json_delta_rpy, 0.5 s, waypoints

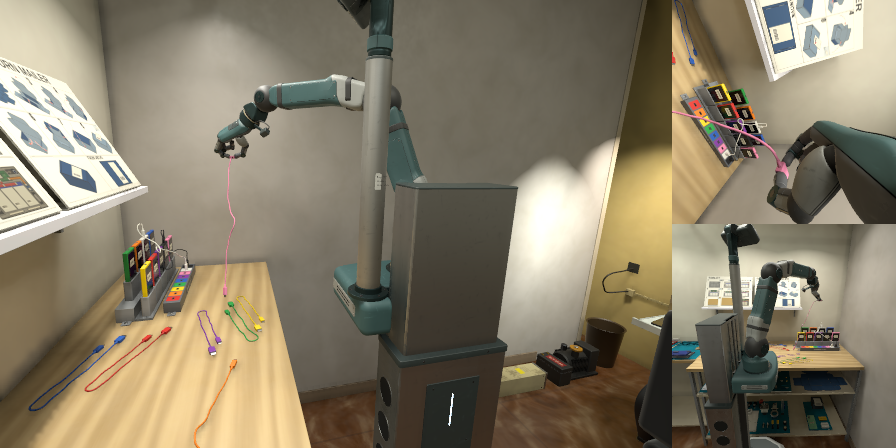R 467 464 483, 57 -3 -82, 5 100 0, 5, tips 18 33 106, 18 60 108, 6 45 62. Base. Camera -696 431 501, 94 -27 -20, -27 -96 3

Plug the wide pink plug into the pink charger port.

{"arm": {"position": {"x": 1.5, "y": 0.3, "z": -0.8}, "rotation": {"roll": 0.0, "pitch": 0.2, "yaw": 0.1}, "grip": 0.00, "thumb": {"thumb_x": 0.5, "thumb_y": 5.2, "thumb_z": -2.1}, "index": {"index_x": 1.1, "index_y": -5.9, "index_z": -3.0}, "middle": {"middle_x": 0.0, "middle_y": 0.0, "middle_z": -0.1}}, "base": {"forward": 1.1, "left": 0.0, "turn_left": 0.0}}
